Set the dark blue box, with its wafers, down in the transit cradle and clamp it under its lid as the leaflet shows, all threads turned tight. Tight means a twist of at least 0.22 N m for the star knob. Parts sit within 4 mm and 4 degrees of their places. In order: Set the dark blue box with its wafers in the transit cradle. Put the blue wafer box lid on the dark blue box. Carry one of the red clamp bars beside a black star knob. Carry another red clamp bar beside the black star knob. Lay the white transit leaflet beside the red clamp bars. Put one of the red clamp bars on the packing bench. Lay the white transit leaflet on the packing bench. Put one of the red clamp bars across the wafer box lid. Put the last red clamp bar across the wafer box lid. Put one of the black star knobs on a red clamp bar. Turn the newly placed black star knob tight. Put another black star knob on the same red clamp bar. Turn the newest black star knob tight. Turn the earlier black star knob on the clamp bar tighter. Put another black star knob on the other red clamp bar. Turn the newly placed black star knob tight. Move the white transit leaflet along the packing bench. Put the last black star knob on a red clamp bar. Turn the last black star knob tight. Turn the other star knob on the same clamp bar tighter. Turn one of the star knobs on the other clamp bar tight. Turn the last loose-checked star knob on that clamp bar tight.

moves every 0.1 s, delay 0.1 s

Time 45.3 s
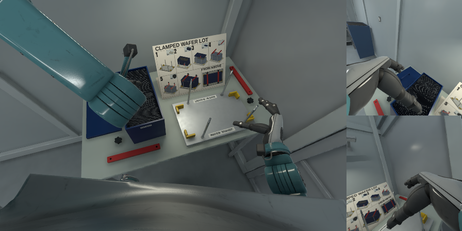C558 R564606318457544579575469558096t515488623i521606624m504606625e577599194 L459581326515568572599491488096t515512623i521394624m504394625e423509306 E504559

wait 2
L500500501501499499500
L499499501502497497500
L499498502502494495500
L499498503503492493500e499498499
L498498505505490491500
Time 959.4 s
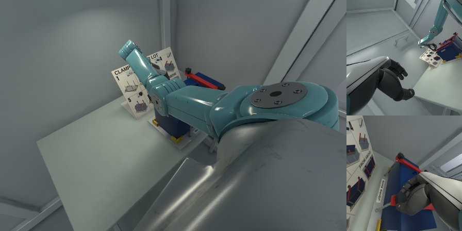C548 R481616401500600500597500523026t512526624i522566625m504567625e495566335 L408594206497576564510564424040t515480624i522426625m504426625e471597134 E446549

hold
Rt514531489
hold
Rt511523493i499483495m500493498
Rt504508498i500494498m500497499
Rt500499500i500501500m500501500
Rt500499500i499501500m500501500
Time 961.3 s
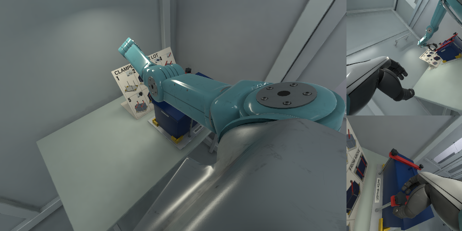C548 R480615402500600500599500515052t514513624i521581626m504580625e494563336 L408594206497576564510564424040t515480624i522426625m504426625e471597134 E446549

R499501499500472500500
R500500499500466500500
R500500500500459500500
R500500500500455500500e537536489
R500500500500454500500
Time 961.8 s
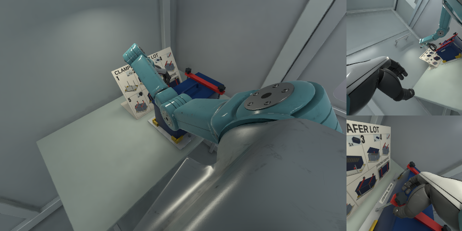C548 R480616401500600500572500570052t515513624i521581626m504580625e503584328 L408594206497576564510564424040t515480624i522426625m504426625e471597134 E446549

R501500500500454500500
R500500500500454501500
R500500500500454501500
R500500501500454501500
R501500501500454501500
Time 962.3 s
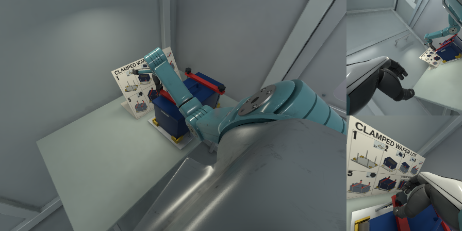C548 R480616401501600500495500600052t515513624i521581626m504580625e524595325 L408593206497576564510564424040t515480624i522426625m504426625e471597134 E446549

R501500501499454501500
R501499501499454501500
R500499501499454501500
R500499501500454501500
R500499502500454501500
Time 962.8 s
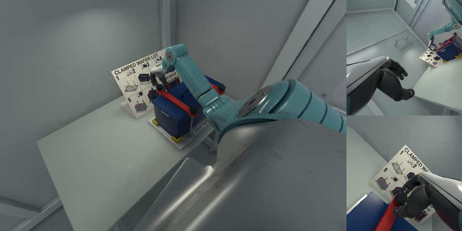C548 R480616401501600500422501562052t515513624i521581626m504580625e538591331 L408593206497576564510564424040t515480624i522426625m504426625e471597134 E446549

R501500502499454501500
R501499501499454501500
R500499501499459501500
R500499501500465500500
R500500500500468500500t501502500i500499500m500499500
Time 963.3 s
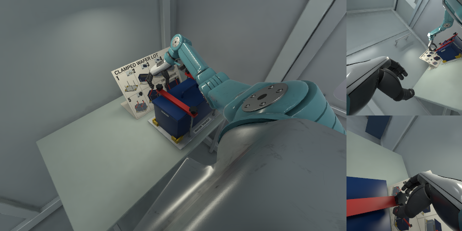C548 R480616401500600499401500488052t515513624i521581626m504580625e534576343 L408593206497576564510564424040t515480624i522426625m504426625e471597134 E446549

R500499500500478500500t501506500i500495500m500495500
R500499499500490500500m500495500
Ri500495500m500495500
R501501500t500504500i500495500m500495500
Ri500494500m500495500
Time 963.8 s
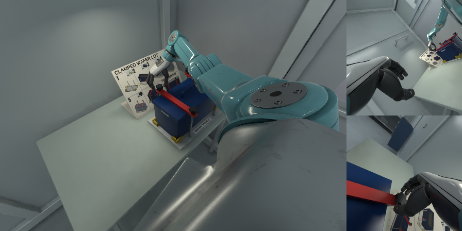C548 R480615401499600500407499462041t516519624i521575626m504575625e524563348 L408593206497576564510564424040t515480624i522426625m504426625e471597134 E446549

Rt500503500i500494500m500495500
Rt500503500i500494500m500495500
Rt500503500i500494500m500495500
Rt499503501i500499500m500495500
Rt500501500i500497499m500499499
Rt501514497i500490497m500496498
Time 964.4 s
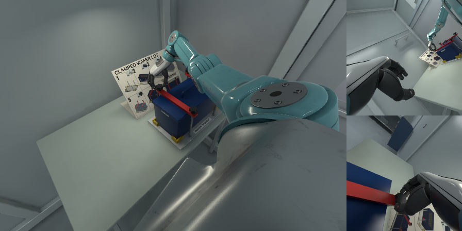C548 R480615401500600500407499463031t515522625i521569626m504567626e524563348 L408593206497576564510564424040t515480624i522426625m504426625e471597134 E446549

Rt502525492i499482494m500492496
Rt503530490i499478493m501489496
hold
Ri499477492m501488496
Rt502529490
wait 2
R500500501500512500500
R500500501500525500500
R501500500501532500500
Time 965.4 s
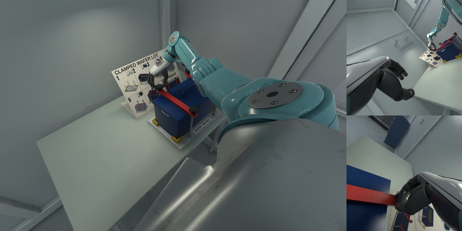C548 R480616401500600499402500479027t512525624i522566625m504567625e530571346 L408593206497576564510564424040t515480624i522426625m504426625e471597134 E446549

R500500501500537500500t507530490i499479493
R500500502500537500500e521529481
R500499502501524501500t514529490i497481493
Rt517529490
hold
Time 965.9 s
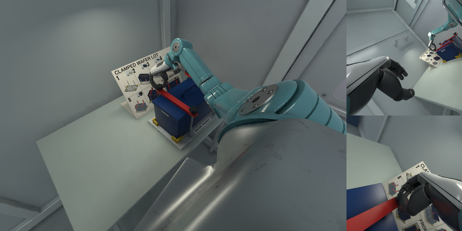C548 R480615401500600500403500523024t505526623i523564625m504567625e539582339 L408593206497576564510564424040t515480624i522426625m504426625e471597134 E446549

R501499503t520530489
R501499503500505500500
R501499502500515500500
R501499502500522500500t519530489m500489496
R501499502500516500500
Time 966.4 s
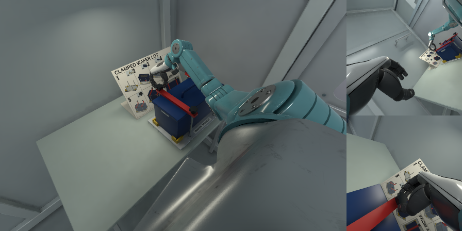C548 R480615401500600499408500538025t508526623i522565625m504567625e541585336 L408593206497576564510564424040t515480624i522426625m504426625e471597134 E446549

Rt520530489i497480493
hold
R500499501501502500500t521531488i498479492
hold
hold
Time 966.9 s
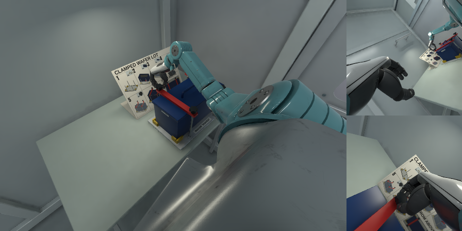C548 R480615401499600500410499543025t511525624i523566626m504565625e541585336 L408593206497576564510564424040t515480624i522426625m504426625e471597134 E446549

R500500500500515500500
R500500500500527500500
R500499500500521500500
hold
hold
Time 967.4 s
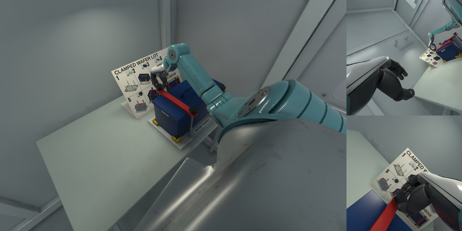C548 R480615401499600500422499563025t511525624i524565626m504565625e541588333 L408593206497576564510564424040t515480624i522426625m504426625e471597134 E446549

Rt519531488i496478491m500492497
hold
R500500500500503500500
R500500500500509500500
R500500500500521499500
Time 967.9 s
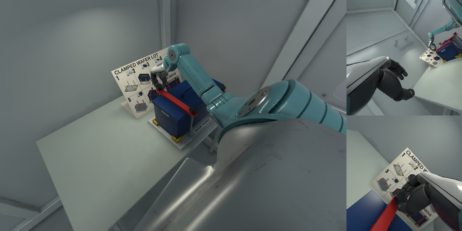C548 R480615401499600500423499564025t511525624i522566625m503564625e541589333 L408593206497576564510564424040t515480624i522426625m504426625e471597134 E446549

R500500500500523499500
R500500499500514500500
hold
hold
hold
R500500500500514499500
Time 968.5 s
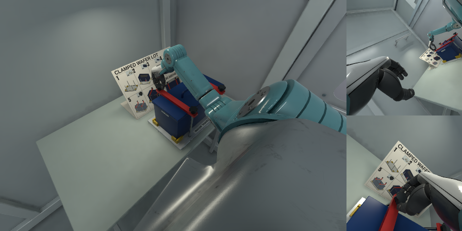C548 R480615401499600500438500579025t510525624i522566625m503564625e540591331 L408593206497577564510564424040t515480624i522426625m504426625e471597134 E446549

R500500500500524499500
R499499499500519500500
hold
R500500500
hold
